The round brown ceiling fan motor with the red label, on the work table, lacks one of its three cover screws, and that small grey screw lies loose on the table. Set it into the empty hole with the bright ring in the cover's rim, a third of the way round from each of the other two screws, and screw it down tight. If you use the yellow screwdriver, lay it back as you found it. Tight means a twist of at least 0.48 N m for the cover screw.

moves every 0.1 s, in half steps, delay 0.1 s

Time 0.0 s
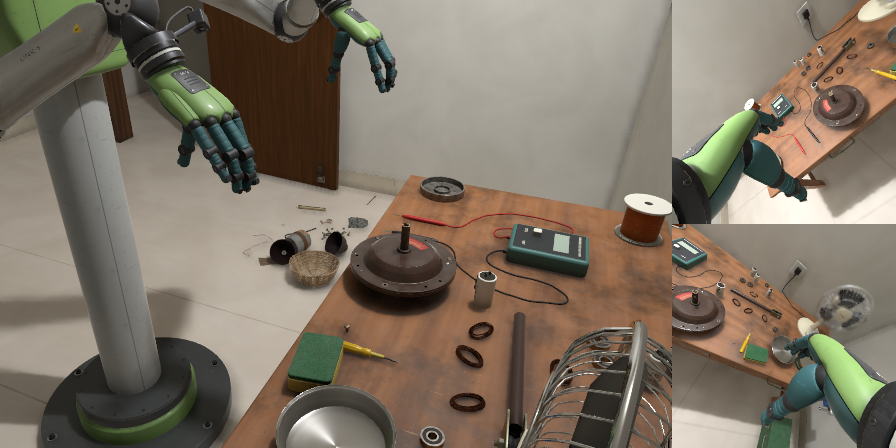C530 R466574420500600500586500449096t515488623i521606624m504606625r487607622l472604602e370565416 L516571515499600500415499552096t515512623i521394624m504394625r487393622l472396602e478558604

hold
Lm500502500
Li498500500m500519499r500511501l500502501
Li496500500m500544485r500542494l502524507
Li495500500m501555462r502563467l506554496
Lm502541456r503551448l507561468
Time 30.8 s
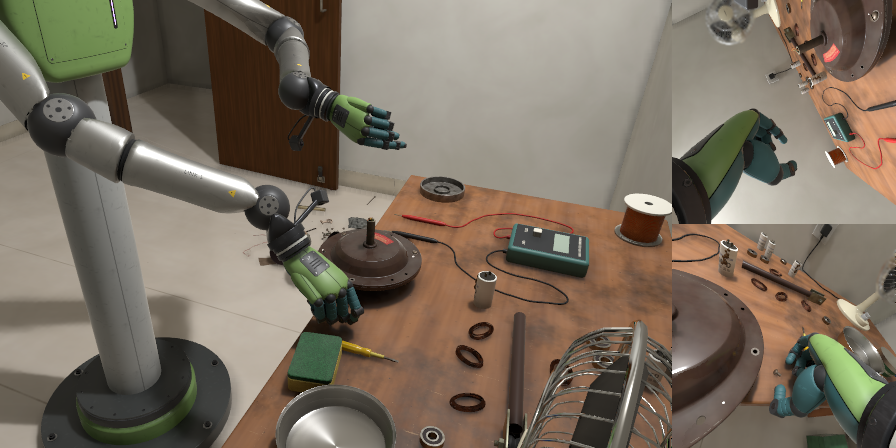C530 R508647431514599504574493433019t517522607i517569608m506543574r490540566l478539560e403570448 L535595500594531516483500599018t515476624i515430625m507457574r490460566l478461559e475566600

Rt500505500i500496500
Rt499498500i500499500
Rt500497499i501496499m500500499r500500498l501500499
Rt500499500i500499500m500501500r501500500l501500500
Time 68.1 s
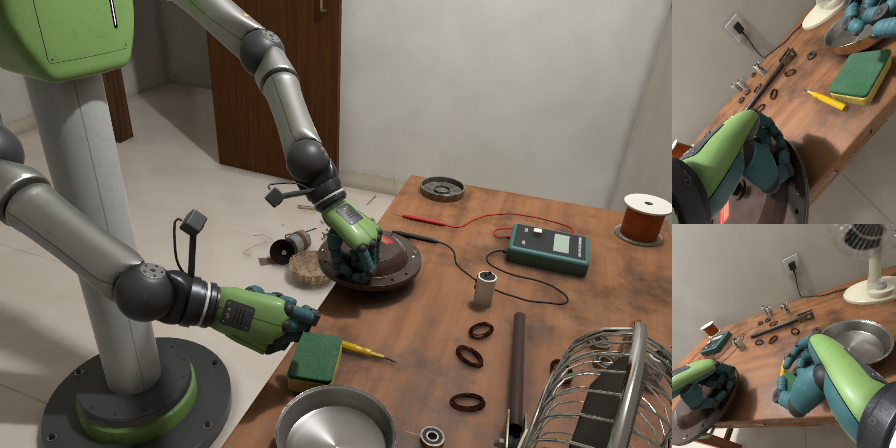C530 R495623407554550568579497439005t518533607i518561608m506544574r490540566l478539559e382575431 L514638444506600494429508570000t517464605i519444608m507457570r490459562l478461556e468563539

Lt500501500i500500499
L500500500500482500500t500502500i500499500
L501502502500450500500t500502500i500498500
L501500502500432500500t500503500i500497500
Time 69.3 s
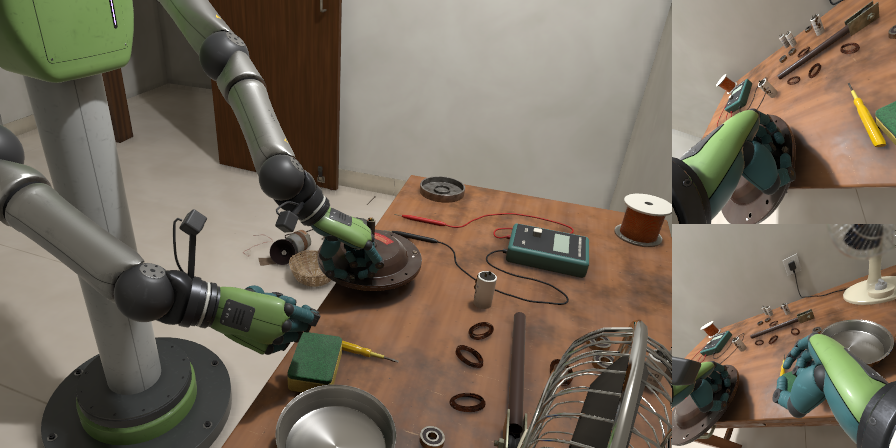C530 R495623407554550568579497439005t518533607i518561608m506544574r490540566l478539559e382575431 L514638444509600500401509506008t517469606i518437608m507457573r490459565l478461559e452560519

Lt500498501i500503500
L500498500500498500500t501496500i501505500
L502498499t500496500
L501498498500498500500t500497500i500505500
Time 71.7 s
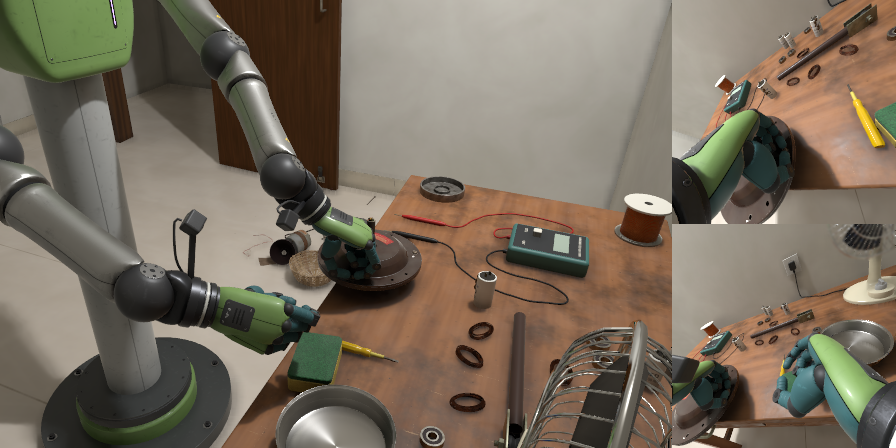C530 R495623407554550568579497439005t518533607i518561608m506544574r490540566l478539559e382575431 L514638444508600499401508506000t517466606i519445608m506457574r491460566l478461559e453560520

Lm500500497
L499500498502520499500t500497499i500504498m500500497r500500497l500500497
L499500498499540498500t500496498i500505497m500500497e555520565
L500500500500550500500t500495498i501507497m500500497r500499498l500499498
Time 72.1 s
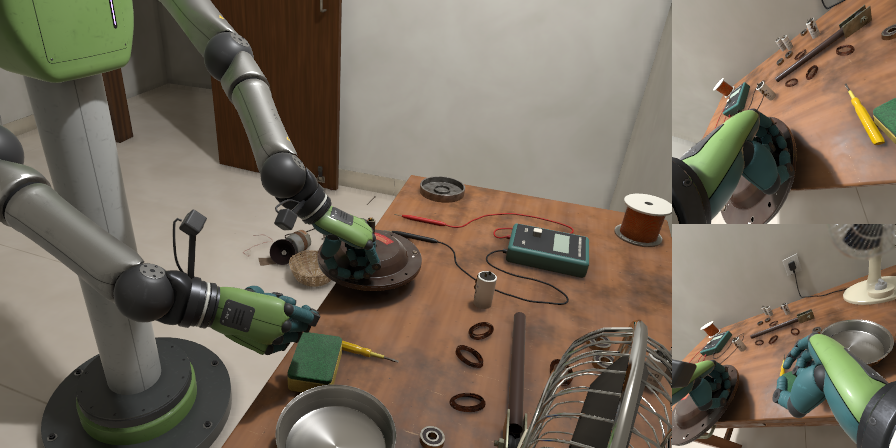C530 R495623407554550568579497439005t518533607i518561608m506544574r490540566l478539559e382575431 L514638444509600498402509519000t518465606i519446608m506457570r490460563l478461556e458562526

L502500499500560500500t500494497r500499498
L501500498500572500500i502508496m500499498r500499498l500499498
L499500498500574500500t501493496i502508495m500499498r500499498
L499502498500572500500t501493497e532488537
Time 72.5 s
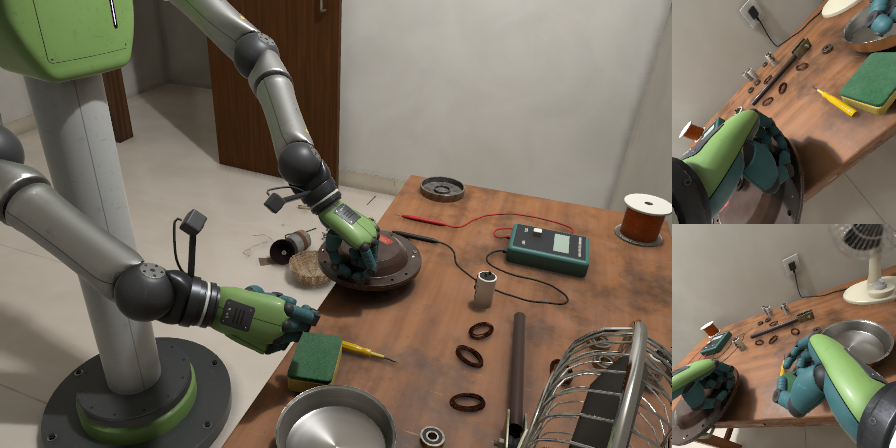C530 R495623407554550568579497439005t518533607i518561608m506544574r490540566l478539559e382575431 L514638444507600495424509564000t517465606i520446608m506456567r490459560l478459554e467564539

L499500498498550501500t500497499i499504498
L500500500498522501500t500501500i499500500m500501501r500501501l500500501
L498502501500486500500t500502500i499499500
L501502502500454500500t500502500i500498500
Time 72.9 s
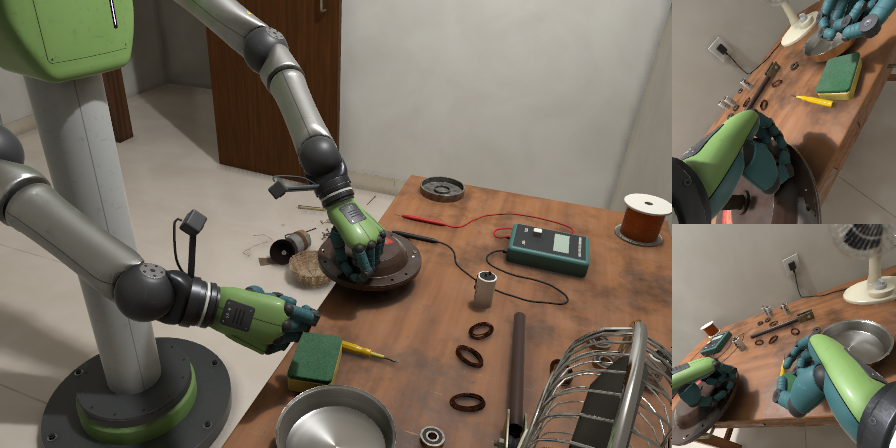C530 R495623407554550568579497439005t518533607i518561608m506544574r490540566l478539559e382575431 L514638443506600493439509579000t517465606i519446609m506456567r490459560l478459554e470562541

L499500502498434501500t500503500i500497500
L500500500500426500500t500504500i499496500
L500500500500428500500t500495500i500501499m500500507r500500505l501502505e457488431
L498500501500434500500t500496500i500501499e450480423
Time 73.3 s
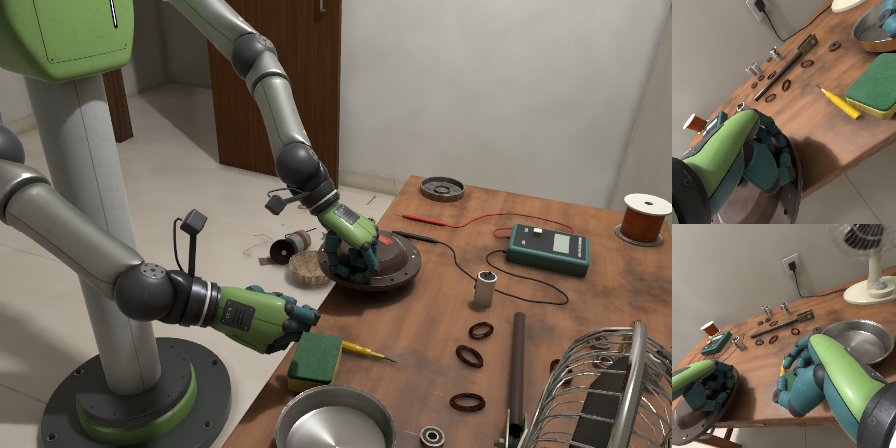C530 R495623407554550568579497439005t518533607i518561608m506544574r490540566l478539559e382575431 L514638444507600497407508535004t517468606i518442608m506457569r490459562l478460556e462563532

L502498501501440498500t500496500r500500504e435476413
L498498501501458498500t500502500i500501500l500500501
L498498501502482499500t501498498i501504498m500500499r500500499l500499499
Lt501497498i501505498m500500497r500500498l500499498
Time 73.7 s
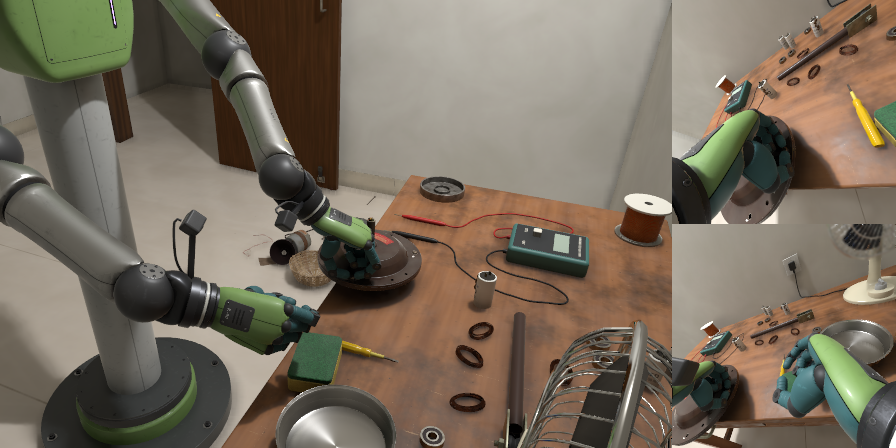C530 R495623407554550568579497439005t518533607i518561608m506544574r490540566l478539559e382575431 L514638444509600499401509506000t517466606i519444608m506457574r490460566l479461560e453560520

L499498498500500500500r500500497l501500497
L501500498500518500500m500500497r500500497l500500497
L501500498500538500500t500496499i500505498m500500497
L502500499500548500500t501495498i501506497m500500497r500499498l500499498
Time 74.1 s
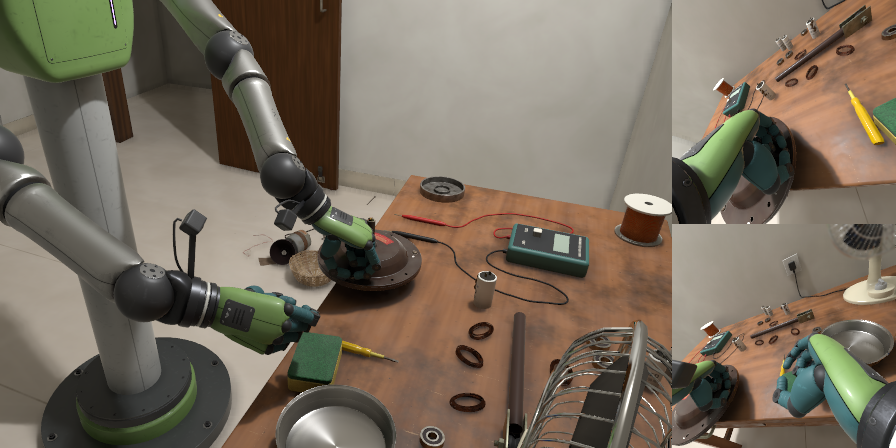C530 R495623407554550568579497439005t518533607i518561608m506544574r490540566l478539559e382575431 L514638444509600499401509514000t518465606i519445608m506457571r490460562l479461556e454560521

L502500499500558500500t501494498i501506497m500500497r500499498
L502500499500570500500t501493497i502507496l500499498
L500500500500574500500t500492497i501508496m500499498r499499498e543494556
L499502498500572500500t500492496m500499498e534486538
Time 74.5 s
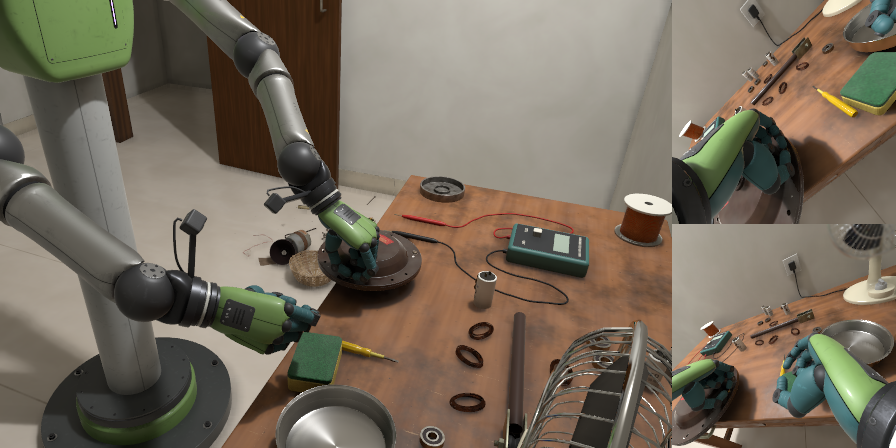C530 R495623407554550568579497439005t518533607i518561608m506544574r490540566l478539559e382575431 L514638444507600496419508558000t518465606i520445608m506457567r490459560l478459554e465563536

L501500498498554501500t500496498i500504498m500500499r500500499
L502500499498524501500t501500500i501500500m500501501r501501501l500500501
L501502502500488500500t500502500i500499500
L501502502500456500500t500502500i500498500r500500501
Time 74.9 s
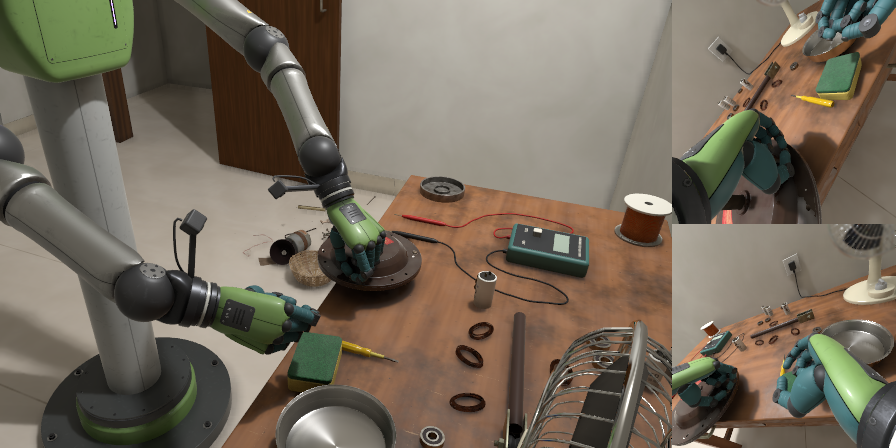C530 R495623407554550568579497439005t518533607i518561608m506544574r490540566l478539559e382575431 L514638443506600493439509579000t518465606i519445608m506457567r490459560l478459554e470561541

L498500501498436501500t500503500i500497500
L498500501500426500500t500504500i500496500m500500501
L500500500500426500500t500495500i500505499m500500507r500501506l501502505
L498500499500432500500t500495500i500505499
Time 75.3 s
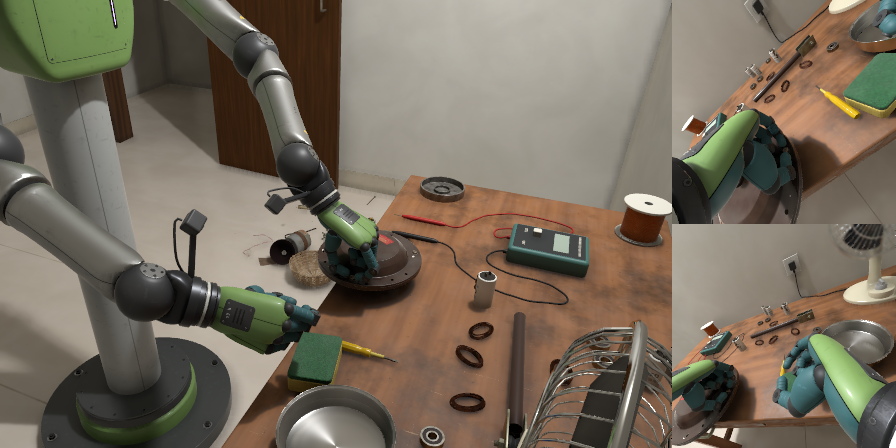C530 R495623407554550568579497439005t518533607i518561608m506544574r490540566l478539559e382575431 L514638444507600496410508542004t518468606i519442608m506457568r490459560l478459555e465563536

L499500502502438499500t500496500i500505500
L499500502502456499500t500501499i500501499
L499502502501482498500t500497497i501505496m500499499r500500498l500499499
L501502502502494499500t501493496i502509494m500500497r500500497l500500497
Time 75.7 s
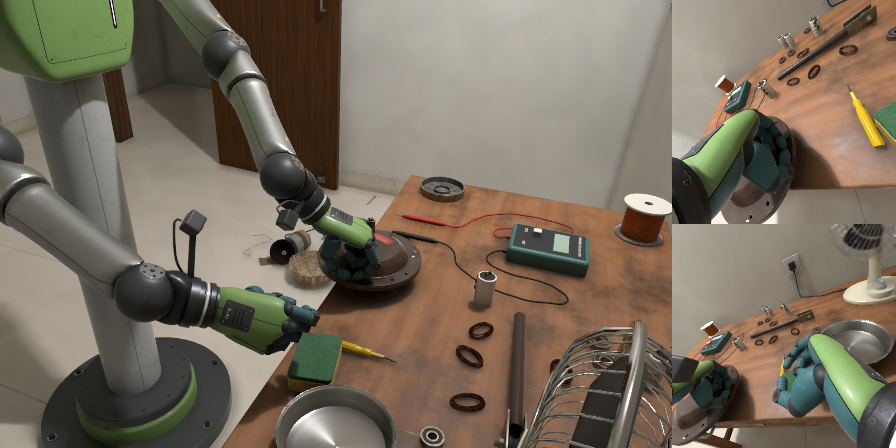C530 R495623407554550568579497439005t518533607i518561608m506544574r490540566l478539559e382575431 L514638444508600499401508506000t518465606i519445608m506457574r490460566l479461560e453560520

Lt501490495i502510494m500500497l501500497
L499500498500516500500i502511494m500500497r500500497l501500497
L499500498499536498500t501489495m500500497r500500497e560520570
L500500500500548500500m500500497l500500498
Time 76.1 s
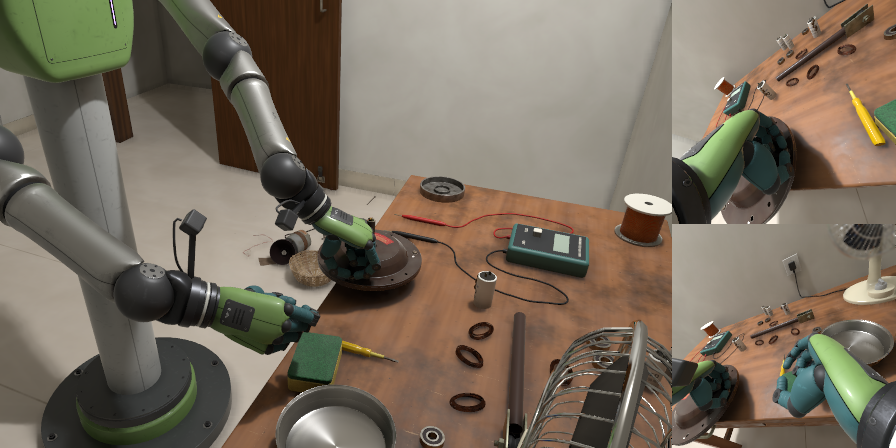C530 R495623407554550568579497439005t518533607i518561608m506544574r490540566l478539559e382575431 L514638444509600499401509513000t517465606i519446608m506457570r491460562l479461556e454560521

L501500498500560500500m500500497r500500497l500500498
L501500498500570500500
L499500498500574500500m500500497r499500497l500499498
L499502498501572502500
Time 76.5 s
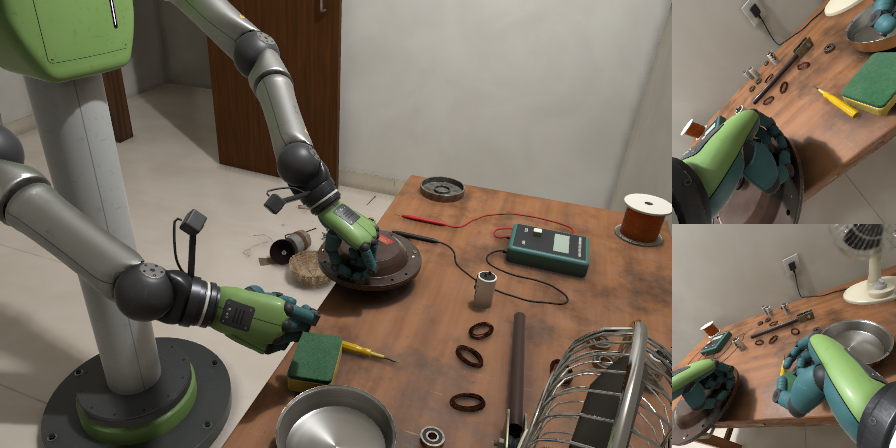C530 R495623407554550568579497439005t518533607i518561608m506544574r490540566l478539559e382575431 L514638444508600496418509556000t517465606i519446608m506457567r491460559l479461554e465563536

L499500498498556501500t501495497i501506497m500500499r500500499
L500500500498528501500t500501500i500501500m500500502r501500501l500501501
L498500501500492500500i500499500e501496498
L498502501500458500500t500502500i500498500r500500501e490502486
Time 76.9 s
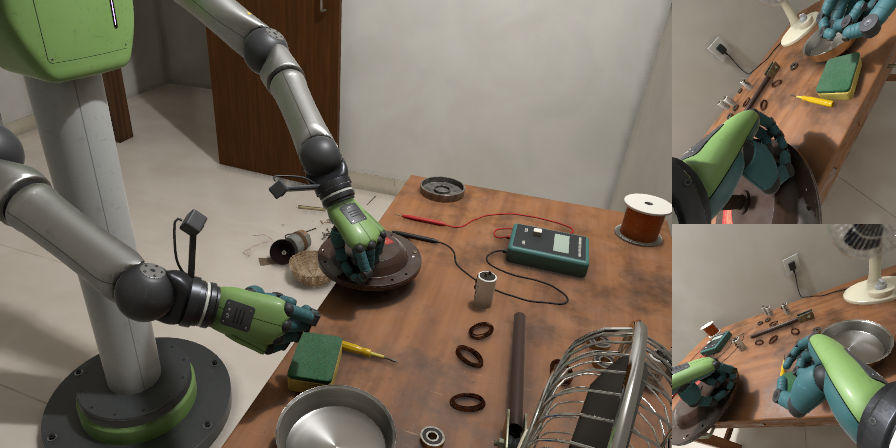C530 R495623407554550568579497439005t518533607i518561608m506544574r490540566l478539559e382575431 L514638443505600493439509579000t518465606i519446609m506457566r491460558l479461553e470562541

L501502502500438500500t500503500i500497499
L501500502500426500500t500504500i500497500
L501500502500424500500t500504500i499493499m500500503r500500502l501500502
L500498500499432498500t500502500i499494500m500500505r500500504l501500503
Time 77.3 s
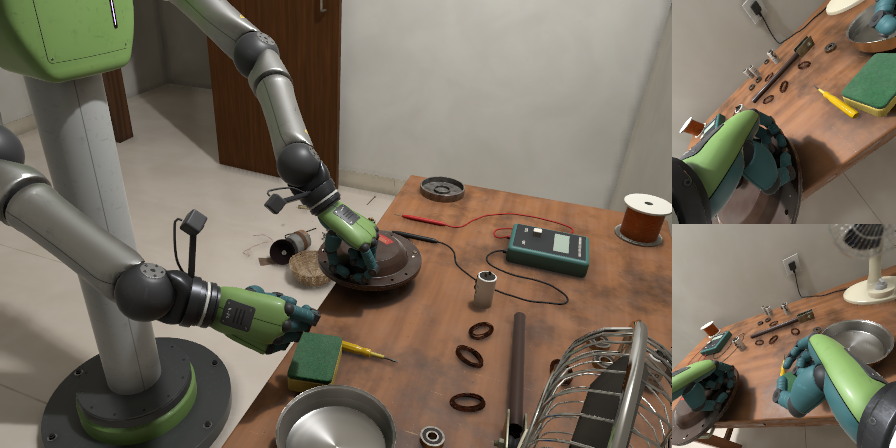C530 R495623407554550568579497439005t518533607i518561608m506544574r490540566l478539559e382575431 L514638444507600496410508544004t518469606i519442608m506457567r491460559l478461554e465563536

L500500500501438498500t500500501m500500505
L501500502502454499500t500499500i499499500m500500504
L499498502502480499500r499500502l500500502
hold
